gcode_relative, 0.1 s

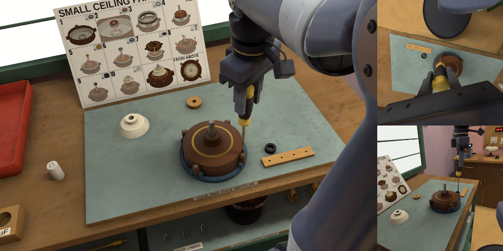R 364 -118 240, 1 0 -100, -20 98 -1, 33. Base. Camera 22 190 674, 61 -31 -73, -53 -84 -8

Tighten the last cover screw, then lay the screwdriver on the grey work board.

G91 G1 X0.8 Y-0.5 Z-0.2 A0.0 B-0.1 C13.1 S24.0
